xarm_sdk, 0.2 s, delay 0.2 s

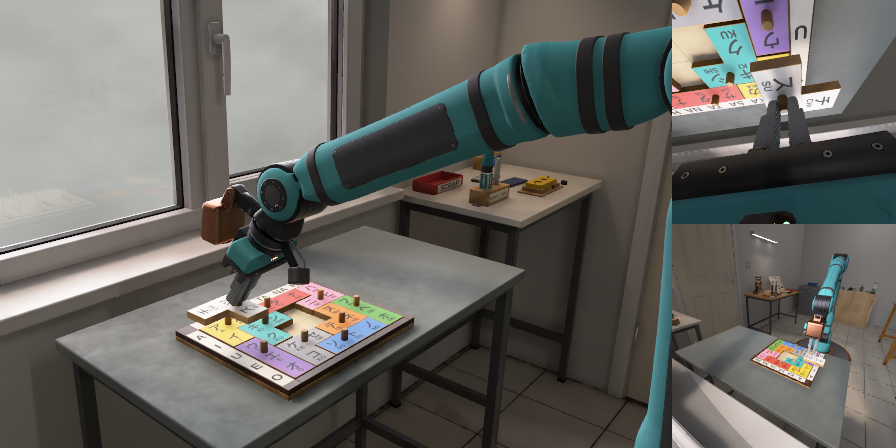R 711 109 104, 50 10 -86, -19 98 0, 11. Camera -62 665 534, 67 -67 -31, -71 -71 1
arm.set_servo_cartesian([710.7, 108.8, 104.0, 179.8, 30.8, -169.0])
arm.set_gripper_position(83)

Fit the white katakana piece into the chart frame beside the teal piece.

arm.set_servo_cartesian([705.9, 83.1, 103.7, 180.2, 30.8, -188.3])
arm.set_gripper_position(2)
